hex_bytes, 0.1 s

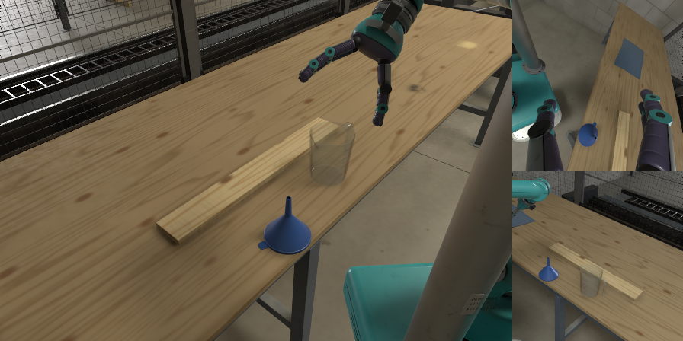R 120 268 521, -56 64 -53, -83 -40 40, 106, tips 0 -63 122, 10 62 123, -10 62 123. Camera 709, -1 61 79, 100 2 0

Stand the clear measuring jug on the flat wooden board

80080080080180080100080080D8008007F38008007F3800
